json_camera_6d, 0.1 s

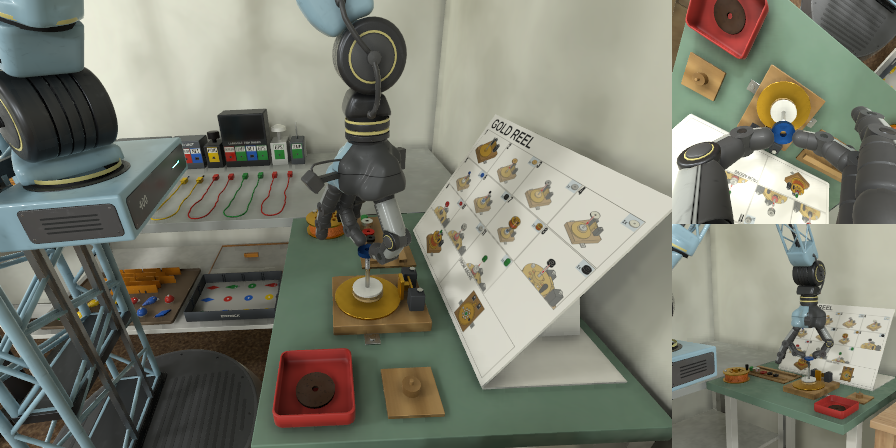R 50 39 560, 5 88 47, -52 -38 76, 22, tips 0 -24 158, 30 97 176, 0 21 160, -30 95 176. Camera 420, -4 -88 -47
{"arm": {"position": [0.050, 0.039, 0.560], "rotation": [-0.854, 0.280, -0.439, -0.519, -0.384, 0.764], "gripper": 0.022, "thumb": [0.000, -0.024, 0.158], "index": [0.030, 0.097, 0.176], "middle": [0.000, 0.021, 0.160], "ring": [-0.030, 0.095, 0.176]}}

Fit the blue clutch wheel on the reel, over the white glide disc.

{"arm": {"position": [0.051, 0.043, 0.562], "rotation": [-0.854, 0.280, -0.439, -0.519, -0.384, 0.764], "gripper": 0.007, "thumb": [0.000, -0.020, 0.156], "index": [0.030, 0.096, 0.176], "middle": [0.000, 0.014, 0.157], "ring": [-0.030, 0.095, 0.176]}}
